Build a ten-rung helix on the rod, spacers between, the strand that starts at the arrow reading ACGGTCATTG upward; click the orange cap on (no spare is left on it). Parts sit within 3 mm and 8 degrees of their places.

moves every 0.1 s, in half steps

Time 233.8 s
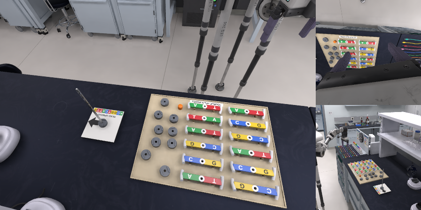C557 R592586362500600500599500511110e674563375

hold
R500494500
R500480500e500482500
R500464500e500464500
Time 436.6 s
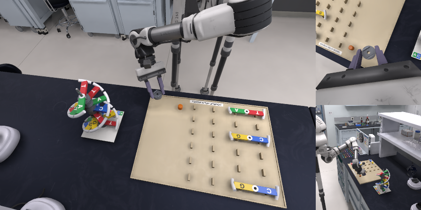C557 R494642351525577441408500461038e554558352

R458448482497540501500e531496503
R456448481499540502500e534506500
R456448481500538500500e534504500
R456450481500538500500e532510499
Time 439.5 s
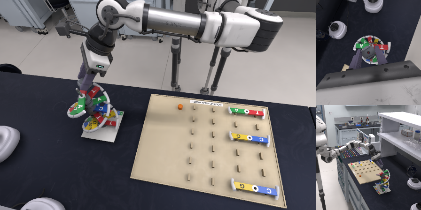C557 R439595330441576475461500592038e561569349

R470502495
R466504494
R470504495
R480506497
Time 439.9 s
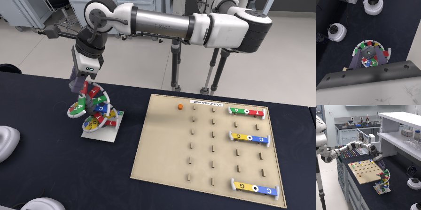C557 R432596329441577475461500592038e554569349

R490508498
R496512499
R500514500
R499516502
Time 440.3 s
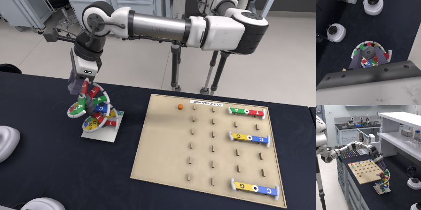C557 R431598329441577475461501592038e553570349

R500524500
R500532500
R500536500
R500536500
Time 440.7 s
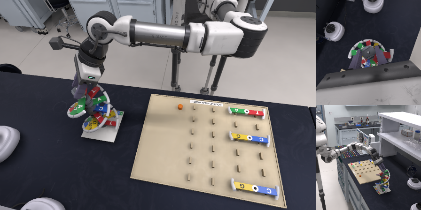C557 R430605329441577475461501592038e554573348

R500526500
R500516500
R500508500
R501508498
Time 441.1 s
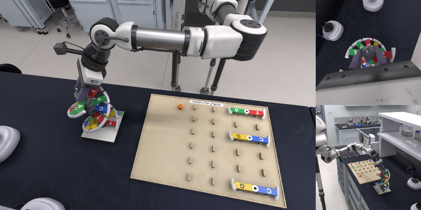C557 R431608329440576475461501592038e554575348

hold
hold
R500504500
R500502500501500498511
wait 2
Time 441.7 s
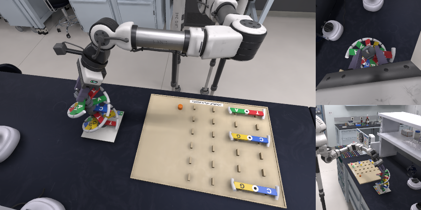C557 R431608329441577475461500592046e554575348

hold
R500498500
R507488503
R517476506
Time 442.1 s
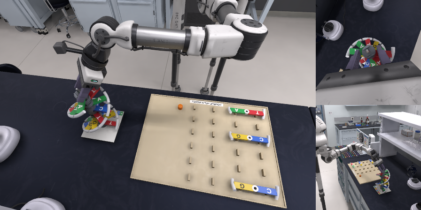C557 R431607329441577475461501592049e555574348

R537458510
R556448510501502498500
R582462498501506496500
R599484486502510494485
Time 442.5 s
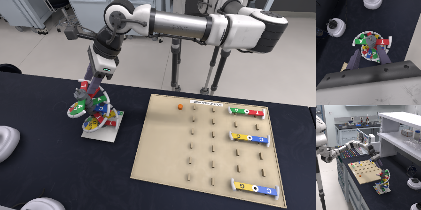C557 R446598330441578477464501593049e565571350

R608504480503512493500
R608516480503512493500
R608526480503512493500
R608532480503512491500
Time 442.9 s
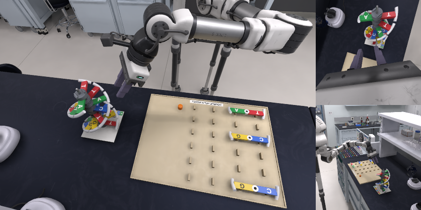C557 R466601327443581482471501596034e585576354

R605538482503512491500
R604544483503512493500
R604546485503512493500
R604544485502512490500
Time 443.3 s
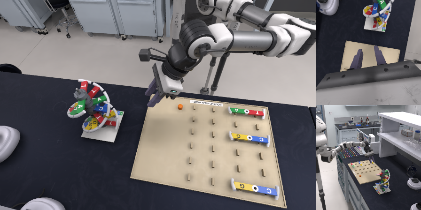C557 R489609324447584489480500598034e601584361

R602542485502512490500
R603542483501512492500
R604542483501512492500
R604544483501512492500
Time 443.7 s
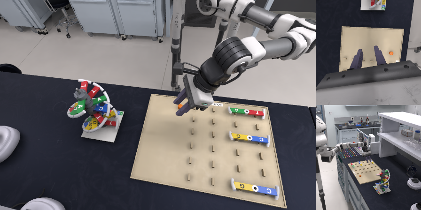C557 R511619321451587494489500599034e613591370

R603544483501510492500
R603542483501510492500
R604542483502512490500
R604542483500512489500
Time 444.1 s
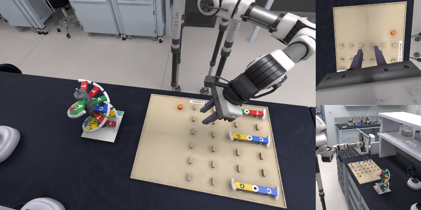C557 R534628318456590499498500600034e622596379

R603542483499512491500
R603542483499510491500
R603542483499510491500e519522530
R604542483499512491500e514518525
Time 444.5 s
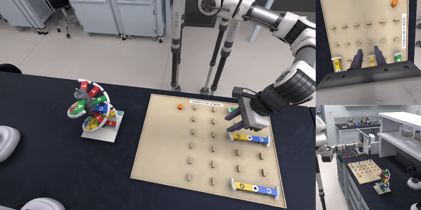C557 R559638314462592502507500600034e627600387

R603544483499512491500
R603542483499510491500
R593536486498510493500
R580532487498508493500
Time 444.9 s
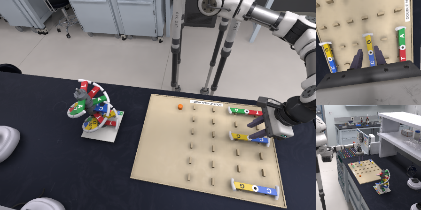C557 R578646311466594504515500599034e630602392

R557524491500506494500
R538514495500504496500
R523508496
R512506496
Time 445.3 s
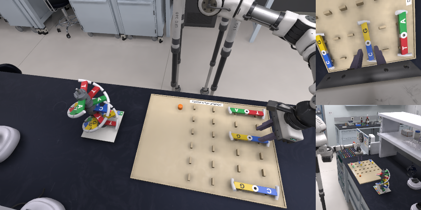C557 R588650310469595505518500598034e630602393

R505504498500502500500
hold
hold
R500514500
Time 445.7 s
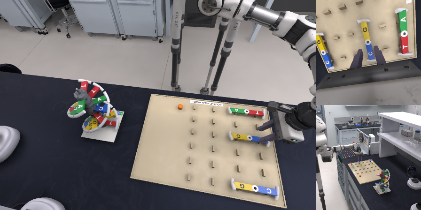C557 R588650310469595506519500598034e630602393

R500530500
R500544500
R500546500
R500536500
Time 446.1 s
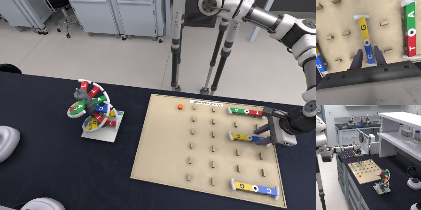C557 R588659310469595506519500598034e630606393

R500522500
R500510500
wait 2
R500500500500500500478
hold
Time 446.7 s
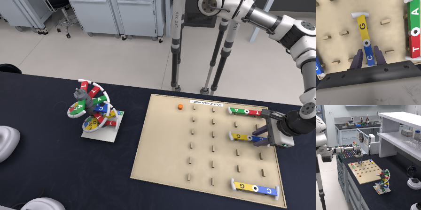C557 R588661310469595506519500598034e630608393

hold
hold
hold
hold
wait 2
